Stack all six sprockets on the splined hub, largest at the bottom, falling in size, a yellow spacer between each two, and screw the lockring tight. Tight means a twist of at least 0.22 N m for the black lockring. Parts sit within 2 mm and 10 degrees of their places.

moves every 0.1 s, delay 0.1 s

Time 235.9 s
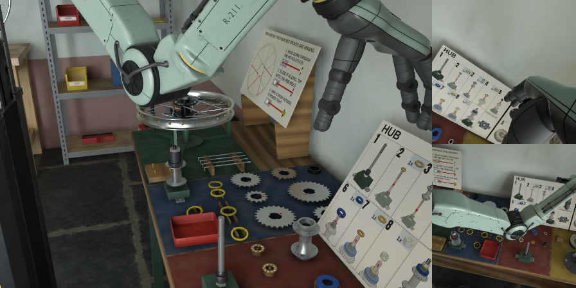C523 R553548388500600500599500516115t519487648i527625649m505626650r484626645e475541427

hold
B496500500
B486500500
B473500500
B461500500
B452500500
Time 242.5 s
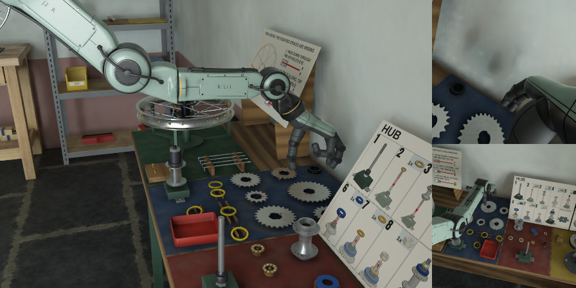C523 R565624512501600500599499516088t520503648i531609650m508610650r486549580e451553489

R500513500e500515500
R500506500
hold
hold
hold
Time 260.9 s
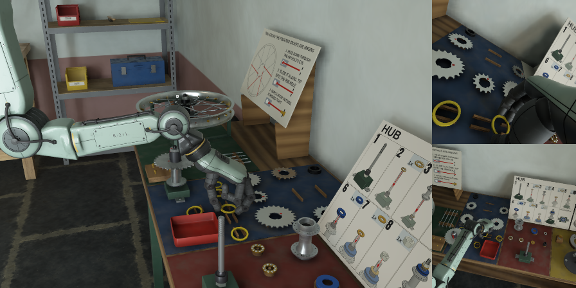C523 R508640486501600499600499495034t520529648i530582650m508581650r487550571e391586478

R500487500r500501497
R500488501
hold
R501498500t499507499r500501499
hold
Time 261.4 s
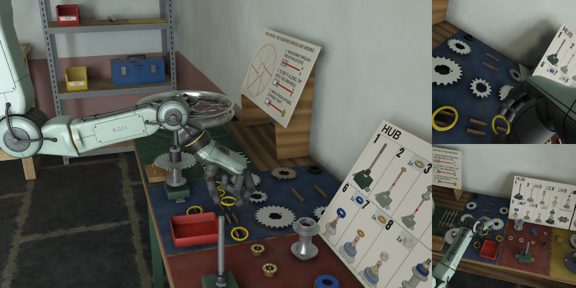C523 R507635486501600499600499495034t520529648i530582650m508581650r486551568e391586479

hold
R494493504500501500500
R489485509
R484479513500501499500
R481475515500502499500
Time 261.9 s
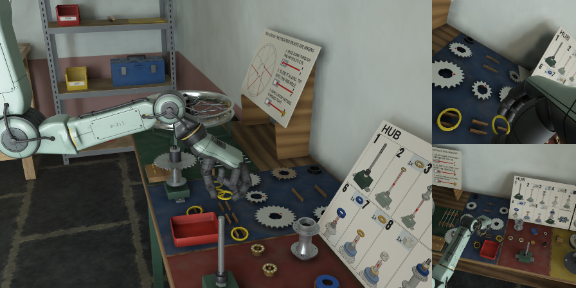C523 R505630489501600499600499494034t519529648i530582650m508581650r486552567e389587479

R477470518500503500500
R474467521500503501500
R472466523500503501500
R471466525500503500500
R470467526499503500500
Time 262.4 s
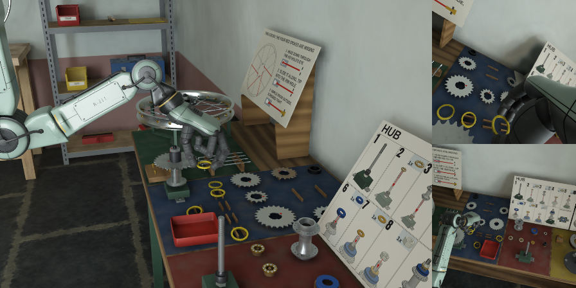C523 R491613500503600499599497488034t519529648i530582650m508581650r486552567e382587478

R469470526499503501500
R468477526500503501500
R470486525500503501500
R478503519500502501500
R486517511500501501500
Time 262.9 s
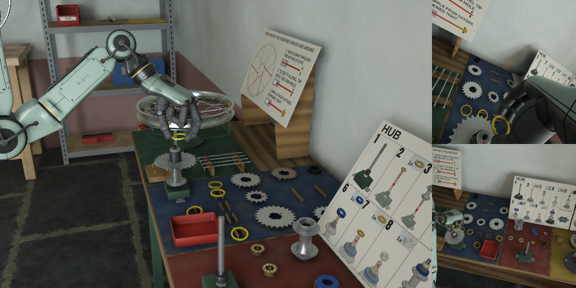C523 R475601513504600498598496482034t519529648i530582650m508581650r486552567e378587477

R494521505
R499517502
R500510500
hold
hold
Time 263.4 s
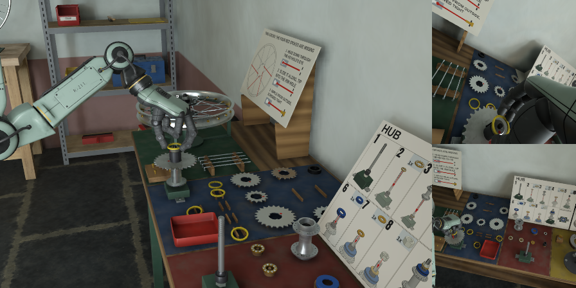C523 R472609515503600497598497482034t519529648i530582650m508581650r486552567e375587474

hold
R500501501500501501500
R501502501500501502500
R501503501
R500505500
R499505500
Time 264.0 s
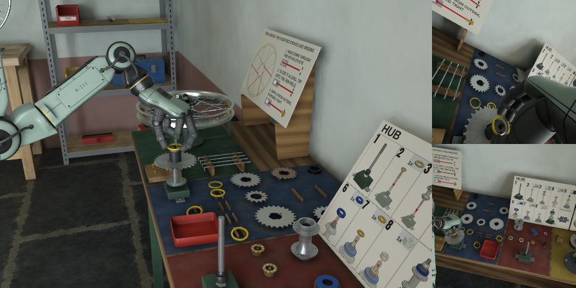C523 R472610516501600498598499481034t519529648i530582650m508581650r486552567e376587474

R499505500t501507499m500495498
R500505500
R500506500
R500506500
R500506500
